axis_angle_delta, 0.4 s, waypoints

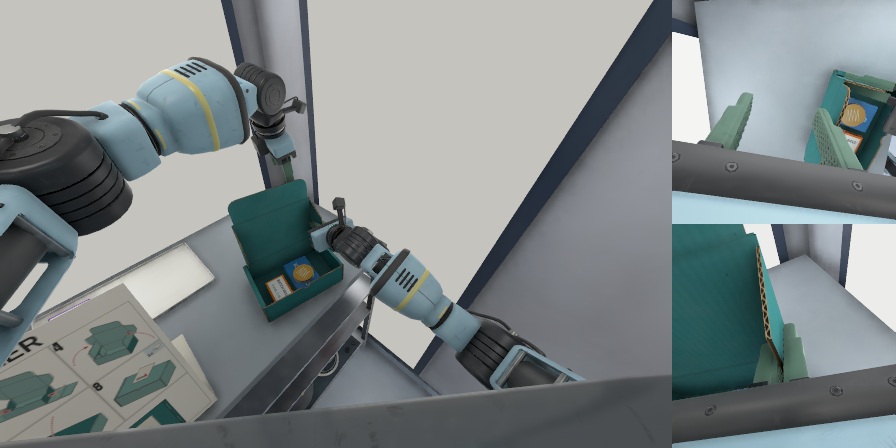R 610 9 137, 81 45 -37, 48 -88 0, 3. L 655 83 295, 32 -3 -95, -82 -50 -27, 62. Base. Head -5 42. Camera 95 -7 599, 74 -6 -67, -9 -100 0

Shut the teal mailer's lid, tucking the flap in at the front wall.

right position: -0.2 0.0 -0.1; gripper: 0.3
left position: -1.0 -0.5 0.0; rotation: 0.52 0.86 0.00 0.6
base: 0.0 0.0 0.0
